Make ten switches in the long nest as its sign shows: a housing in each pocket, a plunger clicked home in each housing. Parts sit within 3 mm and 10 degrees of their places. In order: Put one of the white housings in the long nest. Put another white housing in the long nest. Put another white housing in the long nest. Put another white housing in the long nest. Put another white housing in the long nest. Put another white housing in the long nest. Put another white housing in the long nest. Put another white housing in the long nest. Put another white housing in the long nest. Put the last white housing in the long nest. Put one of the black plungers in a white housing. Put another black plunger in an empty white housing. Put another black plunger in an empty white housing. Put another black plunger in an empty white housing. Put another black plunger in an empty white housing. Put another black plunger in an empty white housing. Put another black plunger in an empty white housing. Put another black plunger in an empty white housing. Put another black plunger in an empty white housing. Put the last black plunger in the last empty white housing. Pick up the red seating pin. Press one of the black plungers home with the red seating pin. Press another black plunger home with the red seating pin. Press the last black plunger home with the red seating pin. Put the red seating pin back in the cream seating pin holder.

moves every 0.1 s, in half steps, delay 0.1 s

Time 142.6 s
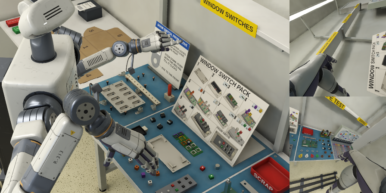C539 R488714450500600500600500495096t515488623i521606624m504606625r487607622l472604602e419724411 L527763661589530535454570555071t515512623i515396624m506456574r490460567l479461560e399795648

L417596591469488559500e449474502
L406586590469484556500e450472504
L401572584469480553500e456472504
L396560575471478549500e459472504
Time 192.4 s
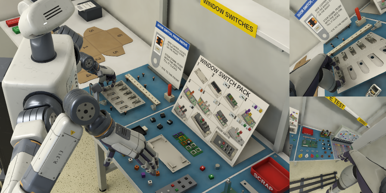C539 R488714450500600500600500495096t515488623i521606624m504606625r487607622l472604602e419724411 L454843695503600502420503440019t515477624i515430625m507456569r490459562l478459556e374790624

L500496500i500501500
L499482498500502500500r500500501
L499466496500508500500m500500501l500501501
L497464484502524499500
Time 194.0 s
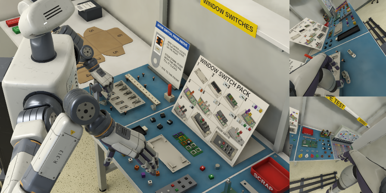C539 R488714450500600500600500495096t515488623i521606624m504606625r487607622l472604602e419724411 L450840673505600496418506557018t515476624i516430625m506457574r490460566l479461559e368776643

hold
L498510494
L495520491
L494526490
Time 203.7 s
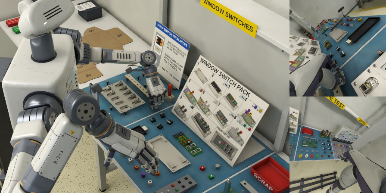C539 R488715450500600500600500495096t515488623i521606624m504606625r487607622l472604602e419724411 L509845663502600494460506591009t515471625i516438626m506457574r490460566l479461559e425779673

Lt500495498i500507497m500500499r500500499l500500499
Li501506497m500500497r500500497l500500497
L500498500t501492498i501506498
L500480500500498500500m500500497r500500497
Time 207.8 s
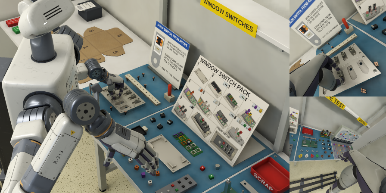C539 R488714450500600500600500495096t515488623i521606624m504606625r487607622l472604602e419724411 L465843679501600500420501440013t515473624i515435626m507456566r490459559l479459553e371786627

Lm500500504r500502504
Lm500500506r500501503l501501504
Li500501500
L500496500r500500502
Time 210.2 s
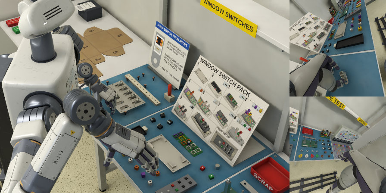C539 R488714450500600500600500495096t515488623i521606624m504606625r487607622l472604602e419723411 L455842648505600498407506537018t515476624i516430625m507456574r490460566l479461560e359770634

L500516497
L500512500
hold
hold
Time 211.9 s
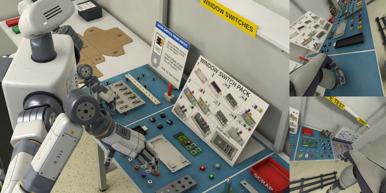C539 R488714450500600500600500495096t515488623i521606624m504606625r487607622l472604602e419724411 L456843648505600498406506535008t515470624i515437625m507456571r490460563l479461557e360771633

L528460542500444500500m500500497l500499498e506532449
L539478554500428500500m500500497r500499498l500499498e528564425
L543494561500418500500e553586412
L544500563500414503500e568588420
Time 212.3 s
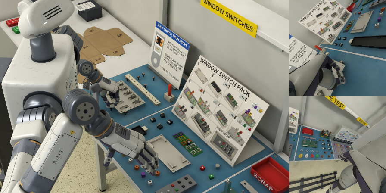C539 R487714450500600500600500495096t515488623i521606624m504606625r487607622l472604602e419723411 L460837656505600499400505503008t515469624i516437625m507456568r490460561l479460554e361777625

L540504558500422503500e566570451
L535506549501434502500e554548480
L525512534502454499500e536530495
L514516519502472499500e520516501
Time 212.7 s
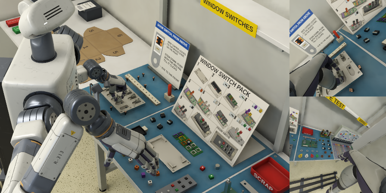C539 R488715450500600500600500495096t515488623i521606624m504606625r487607622l472604602e419724411 L468837667504600501412504452008t515469624i516437625m507456567r490459560l479459554e373791615

L505514506e507504505
L501508502
L500502500501500502500
hold
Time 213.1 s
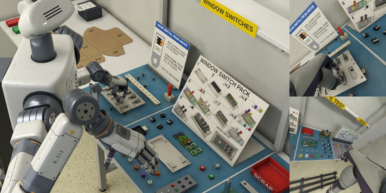C539 R487714450500600500600500495096t515488623i521606624m504606625r487607622l472604602e419723411 L470839670505600502419505441008t515469624i516437625m507456567r490459560l479459554e376793615

hold
L500506500e495496504
L499512498500500497500e491492508
L497516500e488490513
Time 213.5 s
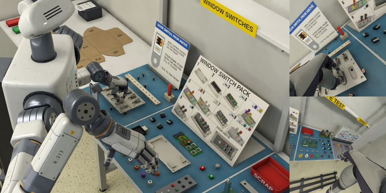C539 R488714450500600500600500495096t515488623i521606624m504606625r487607622l472604602e419723411 L470840670504600502419505441008t515469624i516437625m507456567r490459560l479459554e376793615

L497514500e489490515
L500510500e493490517
L500508500e495492515
Le496494511
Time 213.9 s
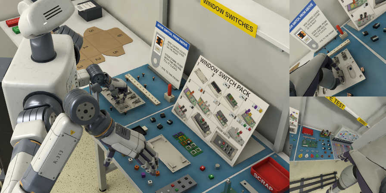C539 R487714450500600500600500495096t515488623i521606624m504606625r487607622l472604602e419723411 L470843670505600502419506441008t515469624i516437625m507456567r490459560l479459554e374791618

hold
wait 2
Lt500496499i500504499r500499499
Lt500499500i500501500r500500499e497496508
Lt500501500i500499500r500501500
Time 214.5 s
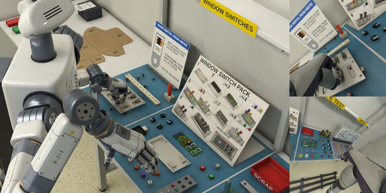C539 R488715450500600500600500495096t515488623i521606624m504606625r487607622l472604602e419724411 L469843670505600502419506441008t515469624i515437625m507456567r490459560l479459554e373790619

Lt500503500i500497500r500500501e495494512
Lt500505500i500495500
Lt500506500i500494500m500500502r500500502l500501502
Li500496500m499499504r500502503l500501504
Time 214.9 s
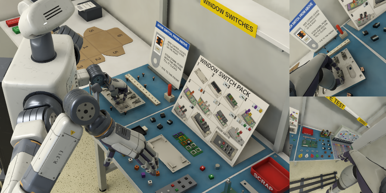C539 R488715450500600500600500495096t515488623i521606624m504606625r487607622l472604602e419723411 L469843670505600502419506441012t515472624i515434625m507456567r490459560l479459554e372789621

Lt500502500m499500506r500502503l500501504
Lm500500502r500501503l500501504
Lm500500502l500500502e498496507
L500496500m500500502e495490515
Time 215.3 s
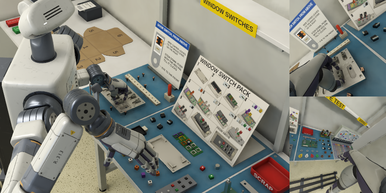C539 R488714450500600500600500495096t515488623i521606624m504606625r487607622l472604602e419723411 L469843670505600502419506441019t515476624i515430626m506456571r490461563l478461557e372789621

L497480503500498500500r500499501e487480527
L491462505500494500500r500499501l501500501e479472531
L468450518500484500500m500500501e472472511
L441452533500472500500e468476478
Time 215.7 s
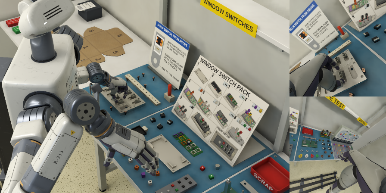C539 R488714450500600500600500495096t515488623i521606624m504606625r487607622l472604602e419724411 L469839670505600503420506440019t515476625i515430626m506456573r490460565l479461559e370785625

L411468551500456500500e467482447
L394490558500448500500
L385516563501444502500e476484442
L394532561501446502500e477480467
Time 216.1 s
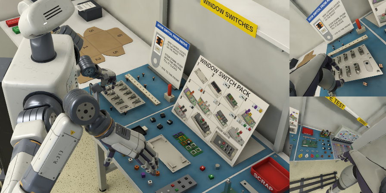C539 R487714450500600500600500495096t515488623i521606624m504606625r487607622l472604602e419723411 L456833677505600504435506424019t515476625i515430626m506456574r490460566l479461560e364781617

L419536547501458502500e482480492
L448532532501474502500e487484503
L475520514500488500500e494492505
L491508505e498498501
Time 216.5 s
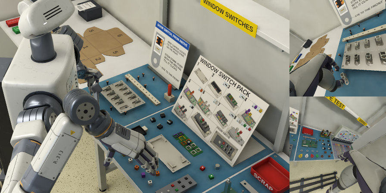C539 R487714450500600500600500495096t515488623i521606624m504606625r487607622l472604602e419724411 L436839688503600505464506407019t515476625i515430626m506456574r490460566l479461560e360777614

Le500500500
L502500499501500502500
hold
hold
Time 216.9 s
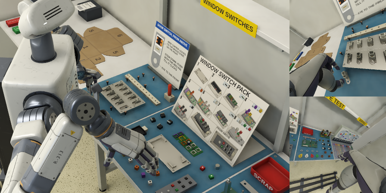C539 R488715450500600500600500495096t515488623i521606624m504606625r487607622l472604602e419723411 L435840689503600505465506406019t515476625i515430626m506456574r490460566l479461560e360777614

hold
L504508499
L510518496
L510524496
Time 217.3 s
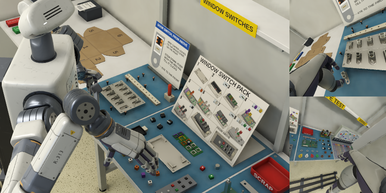C539 R487714450500600500600500495096t515488623i521606624m504606625r487607622l472604602e419724411 L436841688502600506465506406019t515476625i515430626m506456574r490460566l479461560e360778614

L507524496
L502518499
L500512500
hold
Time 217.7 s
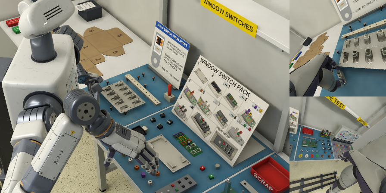C539 R488715450500600500600500495096t515488623i521606624m504606625r487607622l472604602e419724411 L437845688502600506465506406019t515476625i515430626m506456574r490460566l479461560e362781613

hold
hold
Lt500494500i499505500
hold
Li500506500
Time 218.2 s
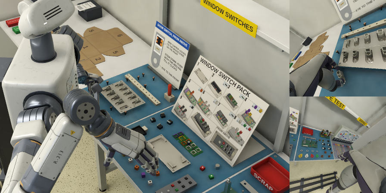C539 R488715450500600500600500495096t515488623i521606624m504606625r487607622l472604602e419724411 L437846688502600506465506406015t515474625i515432626m506456574r490460566l479461560e362781613

Lt500495500i501506500
Lt500496500i501506500
Lt500498500i500504500
Lt500496498i500505498l500500499
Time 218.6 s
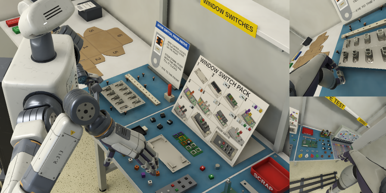C539 R488714450500600500600500495096t515488623i521606624m504606625r487607622l472604602e419724411 L437845688502600506465506406009t515470625i515436626m506456574r490460566l479461560e362781613

Lt501494498i501506498m500500497r500500497l500500497
L503492497500502500500t500492498i501508498
L509474495500504500500t501492498m500500497
L525456483500510500500m500500497r500500497l500500498
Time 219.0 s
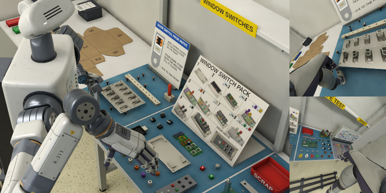C539 R488714450500600500600500495096t515488623i521606624m504606625r487607622l472604602e419724411 L437844688502600506465506407008t515470624i515438626m506456571r491460563l479461557e362781613

L548444466500520500500m500500497l500500498
L573450447498532501500
L592470436498542501500m500500497r499499498l500499498e506498550
L604490428498546501500e520510557
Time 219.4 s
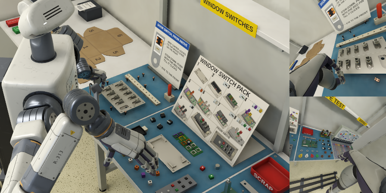C539 R487715450500600500600500495096t515488623i521606624m504606625r487607622l472604602e419723411 L448835680503600505450505413008t515469624i515438626m506456568r491460561l479460555e361778617

L607500425499546498500e533520559
L600506429499544498500e540526555
L585514439500538500500e542526545
L563522456498528501500
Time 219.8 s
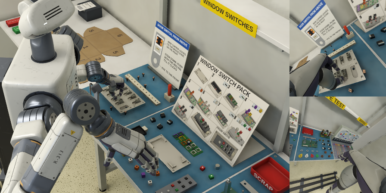C539 R488715450500600500600500495096t515488623i521606624m504606625r487607622l472604602e419723411 L468835666504600504426505433008t515469624i515438626m507456567r490459559l478459554e366782628

L537524473497516500500
L516520488499508498500
hold
hold
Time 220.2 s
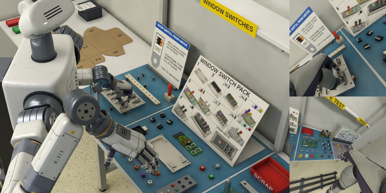C539 R488715450500600500600500495096t515488623i521606624m504606625r487607622l472604602e419724411 L475839662504600503420505441008t515469624i515438626m507456567r490459559l478459554e372785632

hold
hold
L498508501502500499500
L497514500503502495500
L496516498503502495500e491496492
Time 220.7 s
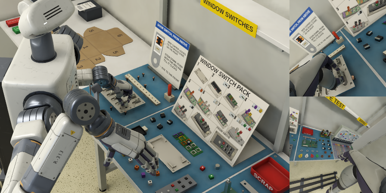C539 R488714450500600500600500495096t515488623i521606624m504606625r487607622l472604602e419724411 L475839662505600503419506441008t515469624i515438626m507456567r490459559l478459554e372785632

L499514498502502496500t500493499e493494504
L500512500e498496507
Le500498503
L500504500
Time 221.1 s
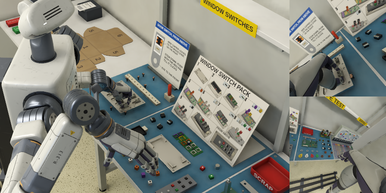C539 R487715450500600500600500495096t515488623i521606624m504606625r487607622l472604602e419723411 L475842661507600504419509442008t515470625i515438626m507456567r490459559l478459554e370785631

hold
hold
hold
hold
Lt500496499i501504499
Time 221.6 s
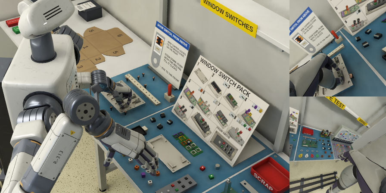C539 R487715450500600500600500495096t515488623i521606624m504606625r487607622l472604602e419723411 L475843661507600504419509442008t515470625i515438626m507456566r490459559l478459554e371785631

Lt500499500i500501500
Lt500502500i500498500
Lt500504500i499496500
Lt500507499i499492499m500500502r500500502l500500501
Lr500501503l501501503
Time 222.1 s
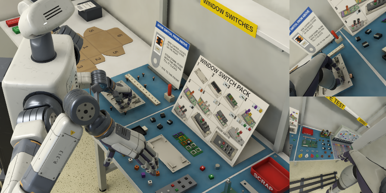C539 R487715450500600500600500495096t515488623i521606624m504606625r487607622l472604602e419724411 L475843661507600504419509442011t515472625i515436626m507456566r490459559l478459554e371785631

Lt500502500i500497500m500500502r500502503l500501504
Lm500500502r500501503l501501504
Lm500500502
L500498500m500500502r500500502
L501490502m500500502r500500502l500500501
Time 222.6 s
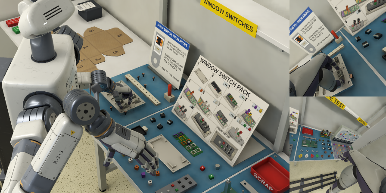C539 R488714450500600500600500495096t515488623i521606624m504606625r487607622l472604602e419723411 L475843661507600504419509442018t515476625i515430626m507456569r490460564l479461559e371785631

L501474504500496500500m500500502
L509468516500484500500m500500502r500499501
L522472537500466500500m500500502r500499501e537530500
L538482562498444501500m500500502e575558501
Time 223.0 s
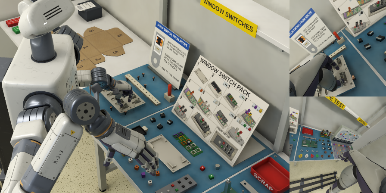C539 R487714450500600500600500495096t515488623i521606624m504606625r487607622l472604602e419723411 L476839663507600505421509439018t515476625i515430626m507456572r490460565l478461559e371785631

L551492589500422503500e618580495
L560498602498408501500m499500501e652586492
L564500606498402501500e677574497
L562500605498404501500e685552506
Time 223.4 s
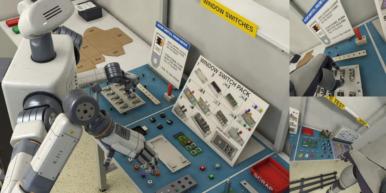C539 R487714450500600500600500495096t515488623i521606624m504606625r487607622l472604602e419723411 L482837676504600506451508413018t515476625i515430626m507456573r490460566l478461560e391799631

L558502598500410503500m500500501e682528511
L549506584500424503500e658506517
L535510562501444502500e614496515
L519510534501468502500
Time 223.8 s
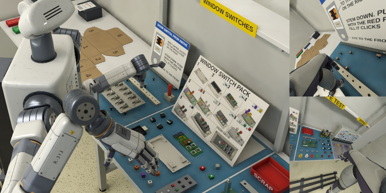C539 R488714450500600500600500495096t515488623i521606624m504606625r487607622l472604602e419723411 L495837698500600506518506402017t515476625i515430626m506457574r490460566l478461560e426805633

L507506515
L500500503500496500500
hold
hold
